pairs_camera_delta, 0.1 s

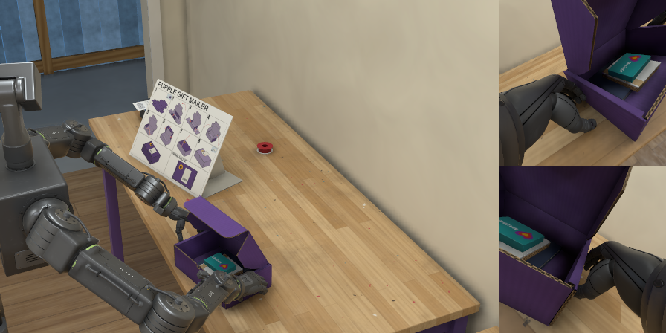R -5 342 2020, 6 58 81, 75 -56 34, 41, tips 13 13 104, 16 67 106, 3 65 105, -10 66 102, -23 67 92. L -170 226 2210, 16 98 15, -95 19 -23, 39, tips 12 -13 104, 17 -63 105, 3 -66 105, -10 -66 102, -23 -68 92. Base. Camera 2118, 0 -87 -50

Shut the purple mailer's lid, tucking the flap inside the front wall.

R: position x=-28 y=-8 z=+13 rotation rx=+0.5 ry=+4.9 rz=+3.5 grip=-1 thumb thumb_x=+0 thumb_y=+0 thumb_z=+0 index index_x=+5 index_y=-3 index_z=+0 middle middle_x=+0 middle_y=+0 middle_z=+0 ring ring_x=+0 ring_y=-1 ring_z=+0 little little_x=+0 little_y=-1 little_z=+0 | L: position x=+11 y=-16 z=+27 rotation rx=+0.0 ry=+7.2 rz=+2.5 grip=+5 thumb thumb_x=+0 thumb_y=+0 thumb_z=+0 index index_x=+4 index_y=-11 index_z=+1 middle middle_x=+0 middle_y=+0 middle_z=+0 ring ring_x=+0 ring_y=+0 ring_z=+0 little little_x=+0 little_y=+0 little_z=+0 | base forward=+0 left=+0 turn_left=+0.0
